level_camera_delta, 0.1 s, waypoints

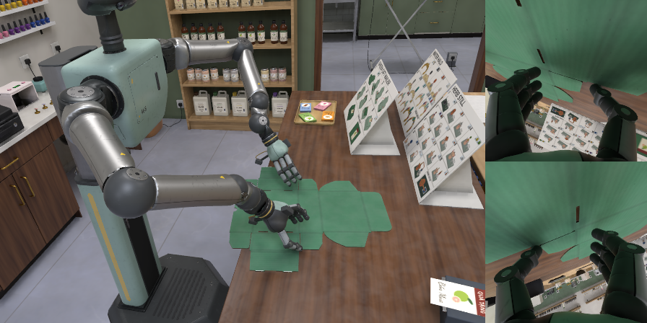R 105 786 838, 62 77 16, 16 -32 93, 79, tips 0 -49 145, 23 48 147, 0 48 147, -23 48 147. L 129 786 1143, 50 78 -38, 21 32 93, 78, tips 0 49 145, 23 -48 147, 0 -48 147, -23 -48 147. Base. Camera 819, -4 53 85, 100 8 0

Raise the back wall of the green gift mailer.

R462500507501506500501t500499500i500500500m500500500r500500500 L483502505499502500501t500501500i500500500m500500500r500500500 B500500500
